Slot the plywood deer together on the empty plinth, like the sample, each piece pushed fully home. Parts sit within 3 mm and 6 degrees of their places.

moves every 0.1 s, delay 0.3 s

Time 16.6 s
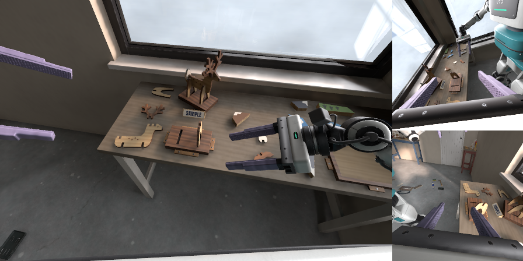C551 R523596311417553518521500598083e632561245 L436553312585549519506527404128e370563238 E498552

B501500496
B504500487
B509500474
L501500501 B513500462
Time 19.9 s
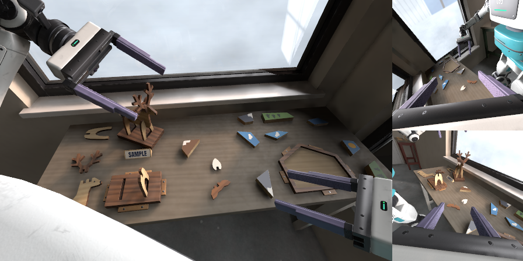C547 R557597290435553555565500576083e622562181 L480554332584549477460527412128e387564297 E526547

hold
hold
hold
hold
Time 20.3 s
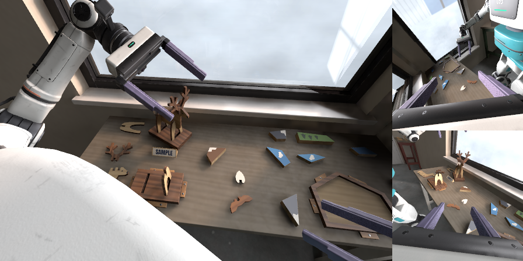C546 R565598280445553564576500565083e613563162 L496555333579549464447527420128e399565314 E535546

L496501507505502500460
L491503515511503500460
L486505525517505501460
L482506533523507502460
L478507540528509502480
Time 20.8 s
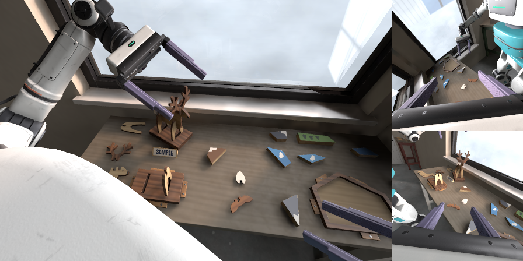C546 R565598280445553565576500565083e613563162 L496555334579550464445530422128e400564315 E535546

L474508545531511502500
L473511545531513503500e499486505
L473515544529515503500e496484503
L473520541527516504500
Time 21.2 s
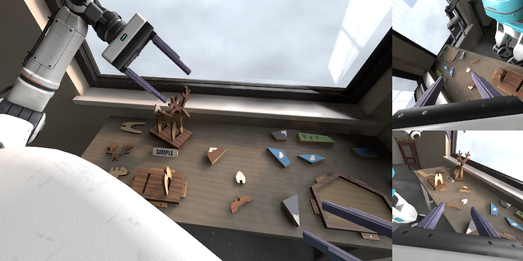C546 R565598280445553565576500565083e612563161 L487558351574563477436555446088e400561317 E535546

L473524538526517505500
L474528533525519505500
L473531529523520506500
L471535525520522507500
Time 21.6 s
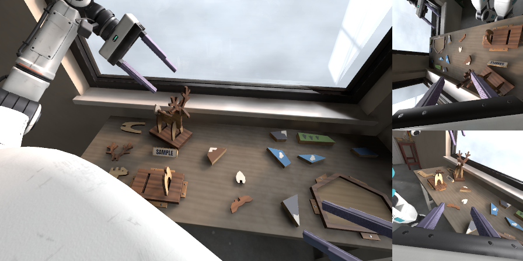C546 R565598280445553565576500565083e613563161 L475565369567574490425566489083e400555319 E535546

L470536522518523507500
L468536518517524508500
L466537515516525508500
L465536513515526508500
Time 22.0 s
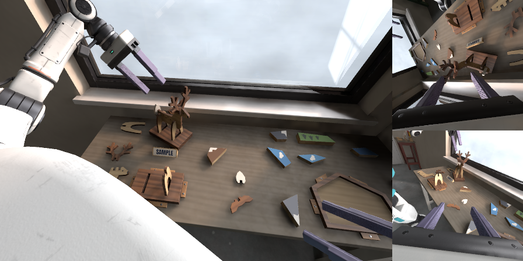C546 R565598280445553565576500565083e613563161 L462579382558581495424556534083e401556320 E535546

L465536511513527508500
L465536510512527509500
L465538509511527509500
L466540509511528509500
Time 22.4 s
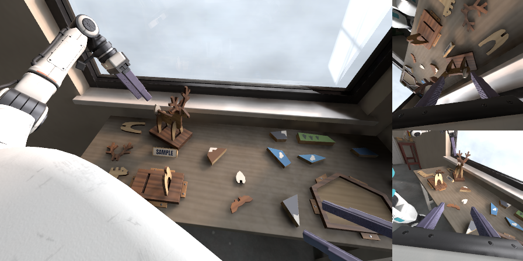C546 R565598280445553565576500565083e613563161 L447596388546588494440536572083e402556320 E535546

L467542510510528509500
L470542512509526509500
L474539513509524509500
L478532512508520508500
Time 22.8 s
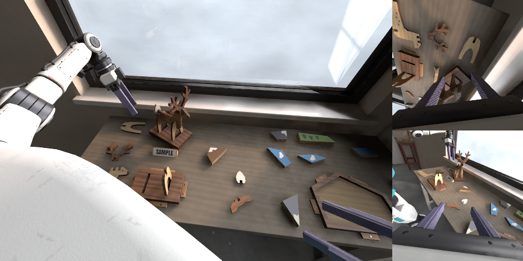C546 R565598280445553565576500565083e613563161 L432613392532595493473517595083e405557322 E535546

L484525510507515506500
L490516507505510503500
L494509504503506502500
L498503503
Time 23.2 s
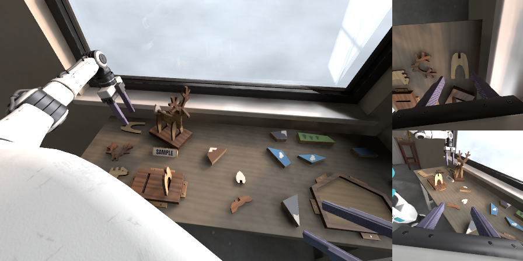C546 R565598280445553565576500565083e613563161 L421629397518598495504504600083e410559325 E535546

L500501501
hold
hold
hold
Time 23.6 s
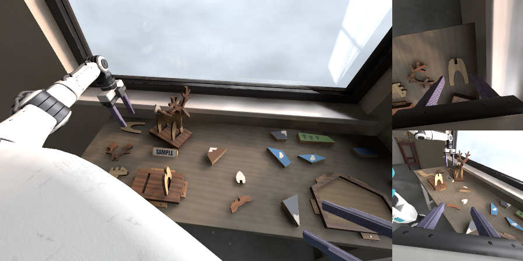C546 R565598280445553565576500565083e613563161 L418632398516599498512500599083e411560325 E535546

L500507500
L500514500
L501520500
L502522500501500500500
L502520500
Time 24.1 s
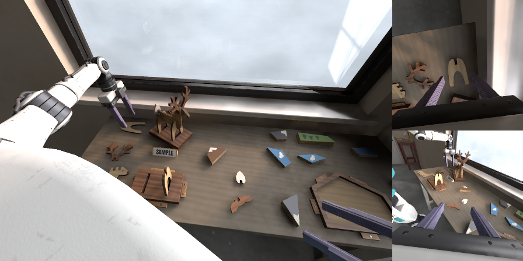C546 R565598280445553565576500565083e613563162 L418634398515599498512500599083e411561325 E535546

L501515500
L501509501
L500505501
hold
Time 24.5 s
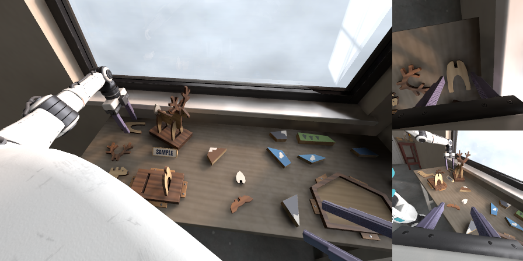C546 R565598280445553565576500565083e613563161 L419643398516599498512500599083e414564325 E535546

L500501500
hold
hold
L500500500500500500473
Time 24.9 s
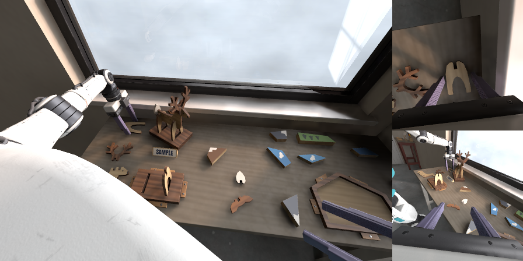C546 R565598280445553565576500565083e613563161 L419645398516599499512500599083e416564326 E535546

hold
hold
hold
hold
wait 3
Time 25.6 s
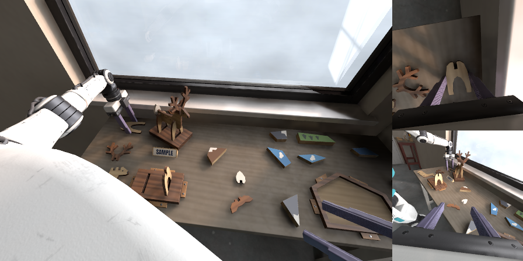C546 R565598280445553565576500565083e613563161 L419645398515599499512500599069e416564326 E535546

L500490500
L500479498499498499500
L501472491496491498500
L503470483493483496500
L507475473489476495500
L512481464485471494500
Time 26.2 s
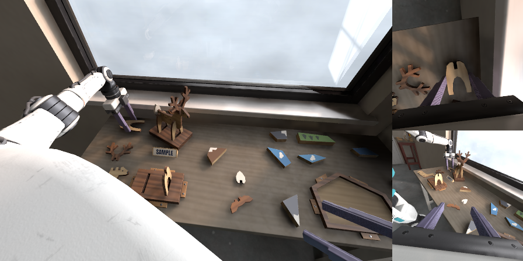C546 R565598280445553565576500565083e613563161 L419642398515599499512500599069e413563325 E535546

L515485459482470495500
L517487458480470495500
L518488458478469495500
L518489459477470496500
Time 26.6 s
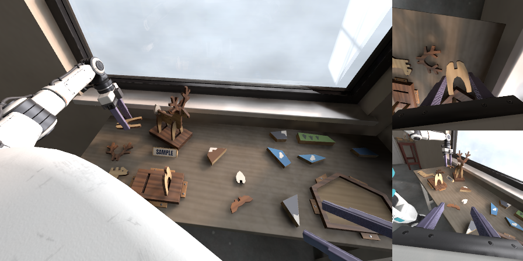C546 R565598280445553565576500565083e613563161 L422631389522597492483512598069e403562319 E535546

L519490461475471497500
L520491462474471497500
L520491463474471497500
L519491464473472498500e487501483
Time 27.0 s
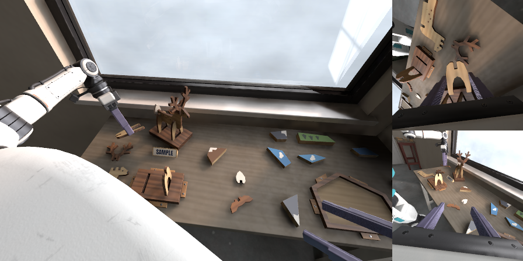C546 R565598280445553565576500565083e613563161 L429625371536591478443540572069e394561311 E535546

L519491466472472498500
L520491468472473498500
L519492469471474497500
L518492470471474497500
